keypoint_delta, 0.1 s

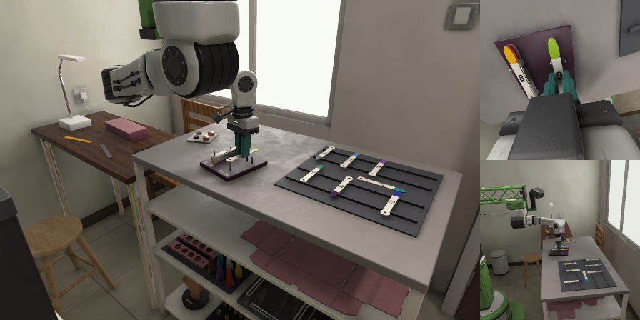R 5 409 899, 0 100 0, 66 0 -75, 15. Base. Camera 1321, -1 44 90, 100 1 0

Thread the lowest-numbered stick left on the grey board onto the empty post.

R500505500503501497497501504 B500500500
